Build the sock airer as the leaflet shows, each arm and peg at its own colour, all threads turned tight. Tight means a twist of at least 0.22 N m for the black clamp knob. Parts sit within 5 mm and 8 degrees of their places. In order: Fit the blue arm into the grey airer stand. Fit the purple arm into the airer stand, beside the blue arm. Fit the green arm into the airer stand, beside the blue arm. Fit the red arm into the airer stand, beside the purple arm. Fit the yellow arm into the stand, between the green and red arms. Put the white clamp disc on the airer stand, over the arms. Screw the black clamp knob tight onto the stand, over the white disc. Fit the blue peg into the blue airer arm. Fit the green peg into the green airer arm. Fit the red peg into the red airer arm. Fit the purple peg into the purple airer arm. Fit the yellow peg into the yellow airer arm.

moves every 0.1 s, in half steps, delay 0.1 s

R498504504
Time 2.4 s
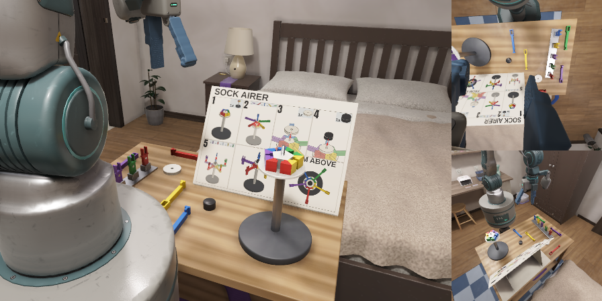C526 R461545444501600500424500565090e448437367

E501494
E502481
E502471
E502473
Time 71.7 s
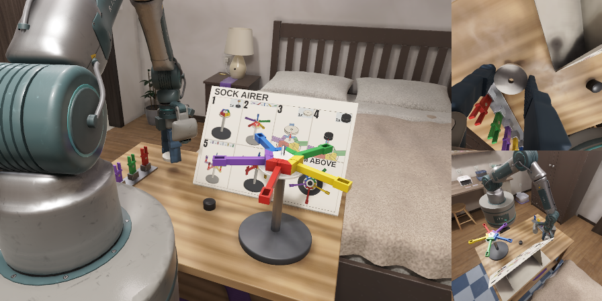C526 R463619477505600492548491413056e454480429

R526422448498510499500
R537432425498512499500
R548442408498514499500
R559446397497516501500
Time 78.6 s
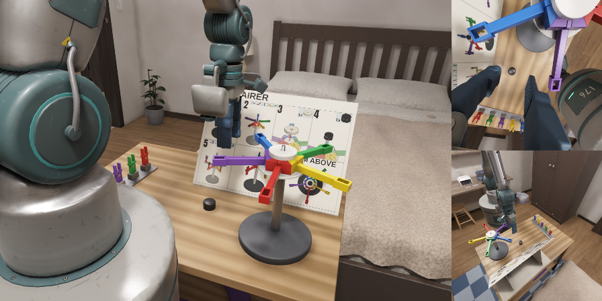C526 R496587424499600495457495410047e469447386

R449596542506550499500
R460602538506550499500
R471606528503544498500
R480604520503534497500
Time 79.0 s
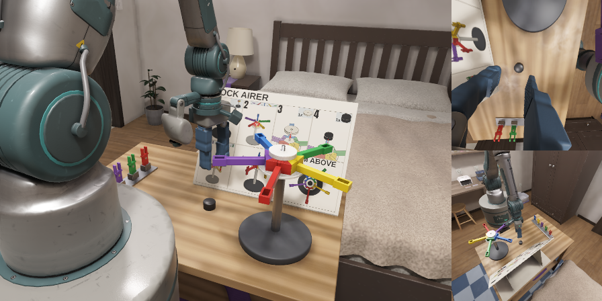C526 R487607431499600499430499429047e472458403

R490592513503522500500
R496576507503512500500
R499554504
R497536503
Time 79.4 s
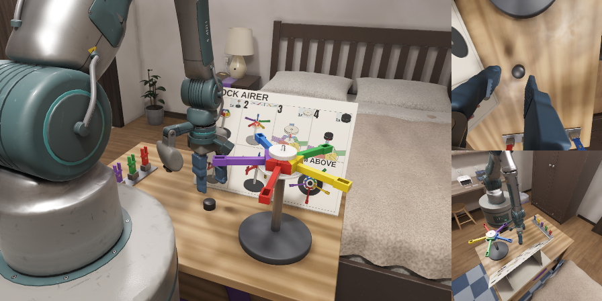C526 R486622432500600500422500437047e475469414

R497520503
hold
hold
R500506503
R501516506
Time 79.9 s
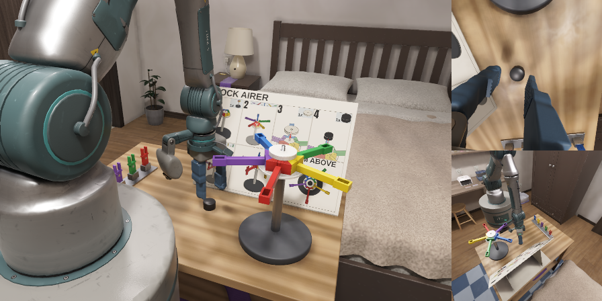C526 R486624432500600500423500437047e476471415

R501526508
R501538508
R501542508
R501542506
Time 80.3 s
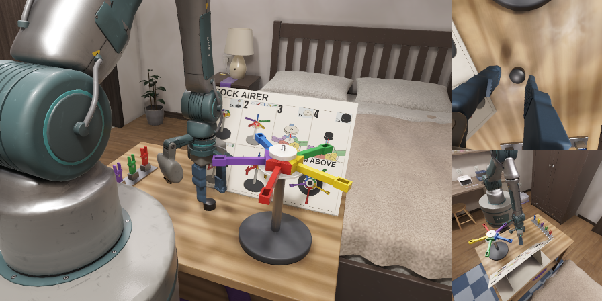C526 R486630433500600500423500437047e478476419

R502534504
R503522505
R502514507498500499480
hold
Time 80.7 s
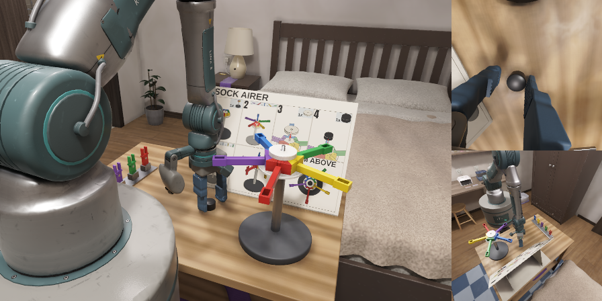C526 R486635433500600500423500437047e479480422

hold
hold
hold
hold
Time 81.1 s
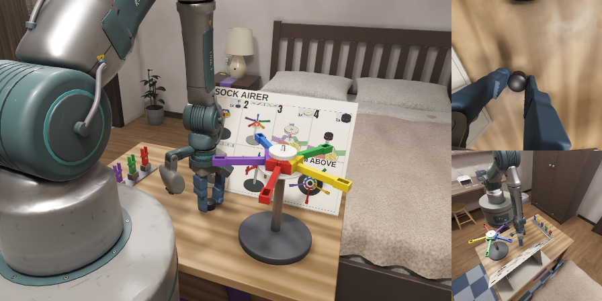C526 R486636434500600500423500437032e479480422

R500504503500500500494
hold
R500502503
R500492503
R500476503
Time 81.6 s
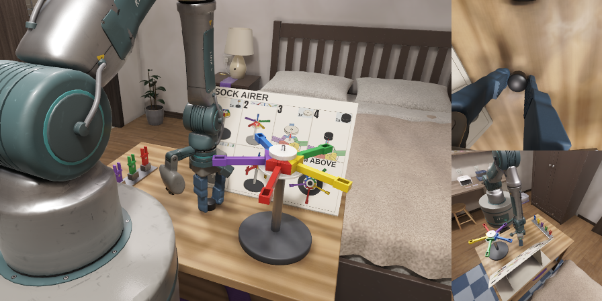C526 R486635433500600500423500437032e479480421

R500450503500498500500
R502426501500496500500
R507400498499486502500
R514386493499474502500
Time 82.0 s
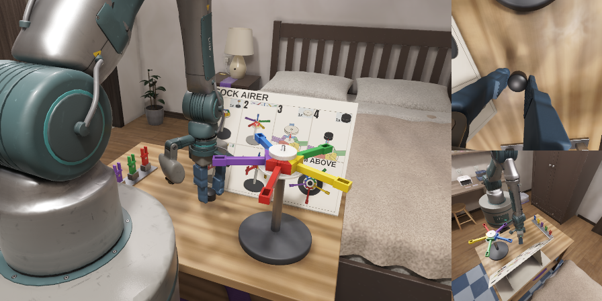C526 R487623433500600500424500435032e475467412

R522382487499464502500
R531390480499458499500
R538400477499456499500
R544410472497458500500
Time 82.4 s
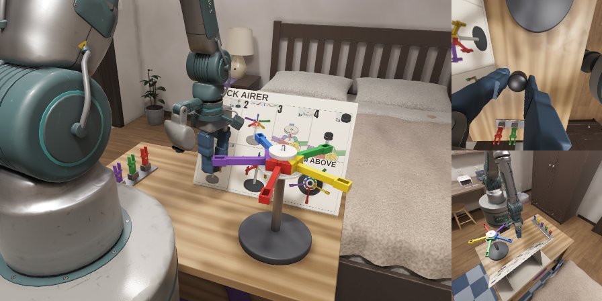C526 R492599429500600501443501418032e471452394

R550420468498460501500
R557428462498460501500
R570432455500456500500
R580434446499452498500
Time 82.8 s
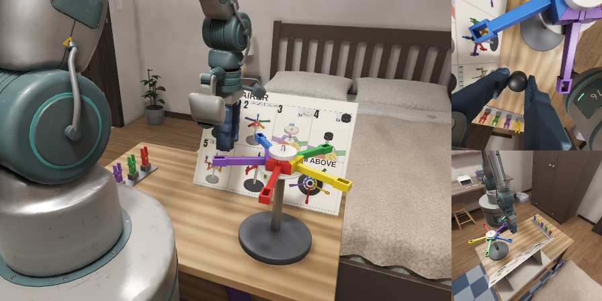C526 R502583422499600500469500405032e470444379

R589440441499452498500
R588450440498456498500
R583464445498466498500
R571478452498478498500
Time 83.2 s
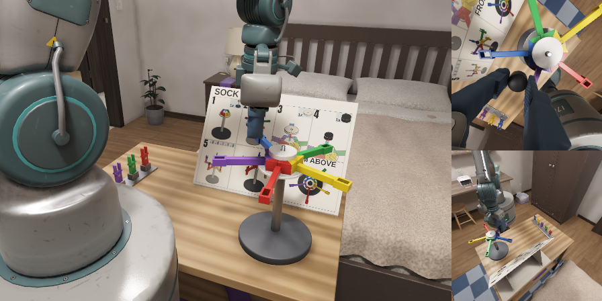C526 R520571409499600500501500400032e471441368

R555496463498488498500
R539512476498494498500
R523520490
R510520499
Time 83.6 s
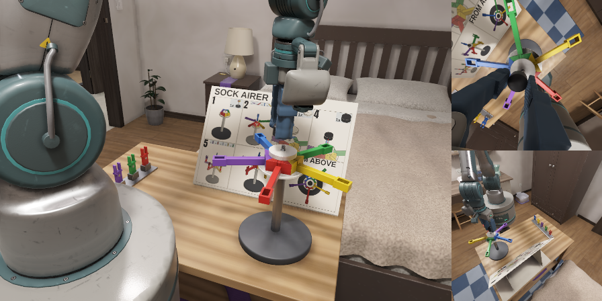C526 R530570401500600500509500400032e475442367

R502514502
hold
hold
hold
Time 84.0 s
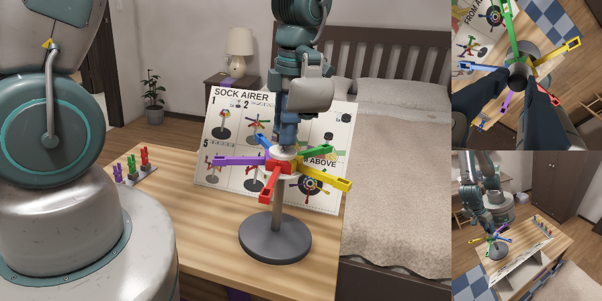C526 R530572401500600500509500400032e476443367

R500504504
R500508504
R500510502
R500510502500500502500
R500510502
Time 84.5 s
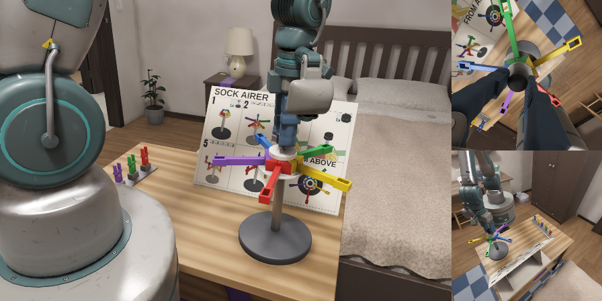C526 R530573401500600500509500400032e476443368

R500512504
R500512504
R500512504
R500510502
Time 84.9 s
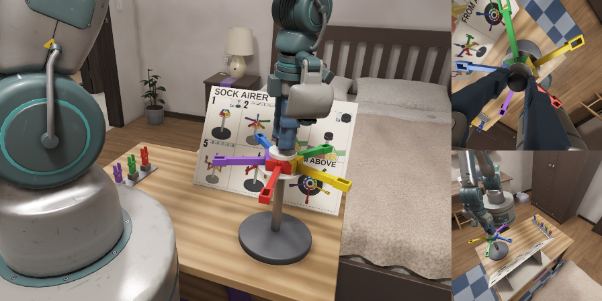C526 R530575401499600500509500400032e477444369

R502510502
R502512504
R500512504
R500502504
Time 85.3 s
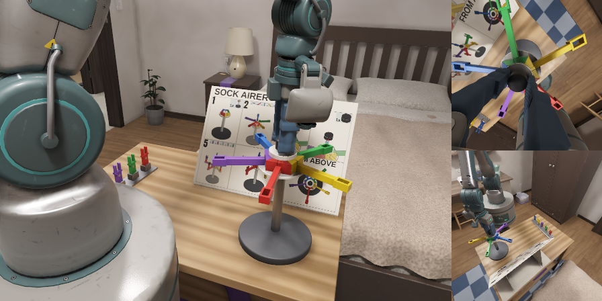C526 R530576401500600500509500400032e478444369

hold
hold
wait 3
R494502503500546500500
R487504507500594500500
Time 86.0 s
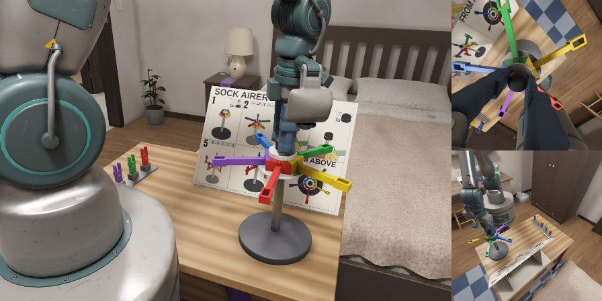C526 R530576401500600500507500400032e478444369

R484504510500618500500
R487504513500618502500
R488504517501618502500
R490504520501620502500
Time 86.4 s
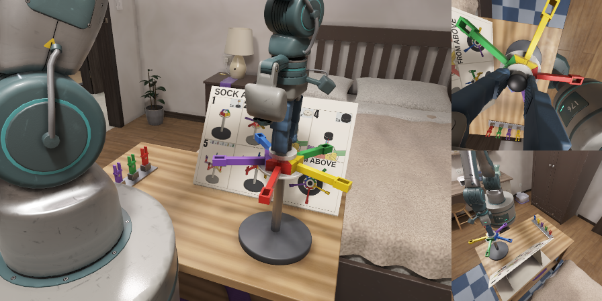C526 R527576402500600500432500426032e476443369

R493504520500620503500
R497504521501620503500
R501504523501620502500
R504504522502620502500
